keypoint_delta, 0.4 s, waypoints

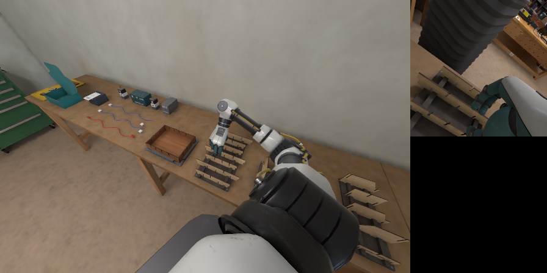R 77 571 440, 0 100 0, -46 0 -89, 25, tips 15 27 124, 23 66 125, 6 67 125, -10 40 67, -21 39 60. Base. Head -42 46. Camera 704, 0 73 69, 100 0 0

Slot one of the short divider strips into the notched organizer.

R500559501502500504498500496t500500500i500500500m500499500r500500500l500500499 B500500500 E500500
